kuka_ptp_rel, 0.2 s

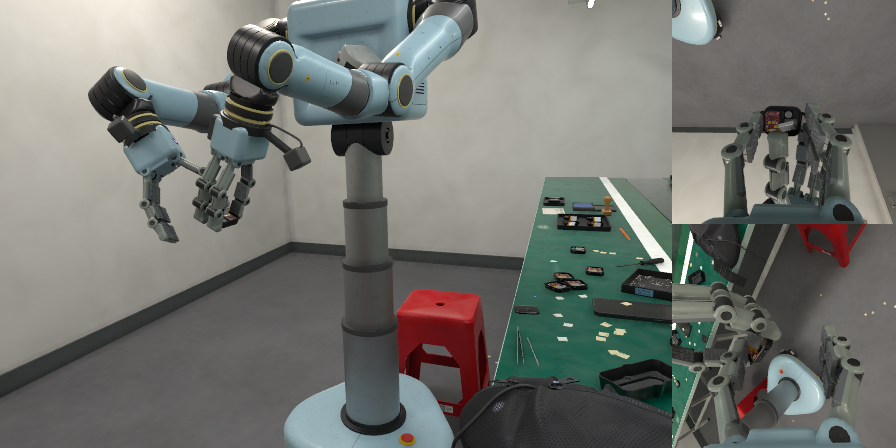R joints 55 -10 41 29 -88 158, 640 -4 233, 4 58 -82, 52 -71 -48, 77. L joints 55 -12 45 18 -98 -81, 621 29 238, -3 -41 -91, 100 -6 -1, 45. Torso joints 538. Camera 1142 469 354, -88 -43 -20, -43 90 -5

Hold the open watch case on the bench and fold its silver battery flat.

R: PTP_REL {A1 0.18, A2 0.22, A3 -0.91, A4 0.19, A5 0.57, A6 -0.49}
R: GRIP(76.0)
L: GRIP(36.2)
